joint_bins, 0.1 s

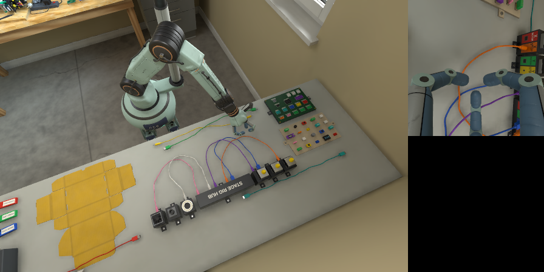R joints -52 30 116 58 -12 11, 362 450 77, 43 39 -81, 87 -43 25, 26, tips 0 -21 133, 18 11 132, -18 10 133. Torso joints 282. Base. Camera 742 89 1019, -42 13 -90, 38 92 -4

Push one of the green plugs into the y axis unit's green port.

125 127 131 104 130 143 47 128 128 128 128 128 128 128 128 128 128 128 128 128
